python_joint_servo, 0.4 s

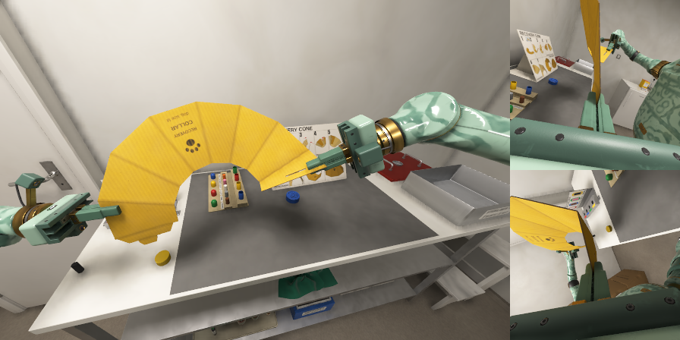R joints 120 77 -101 118 -56 60 31, 421 -201 354, 21 84 -50, -18 -47 -87, 1. L joints 84 68 -94 90 -21 81 -119, 464 235 270, 1 -100 1, -99 -1 16, 1. Torso joints 372. Base. Camera 141 -17 549, 82 -16 -55, -20 -98 0
right.servo_j([2.097, 1.350, -1.764, 2.056, -0.971, 1.052, 0.534])
right.gripper.move(0.001)
left.servo_j([1.465, 1.194, -1.633, 1.570, -0.365, 1.407, -2.083])
left.gripper.move(0.001)
torso.move(0.372)
base.move(0.000, 0.000, 0.000)

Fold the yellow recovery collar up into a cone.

right.servo_j([2.100, 1.341, -1.762, 2.050, -0.968, 1.051, 0.575])
right.gripper.move(0.000)
left.servo_j([1.465, 1.190, -1.633, 1.566, -0.365, 1.410, -2.081])
left.gripper.move(0.000)
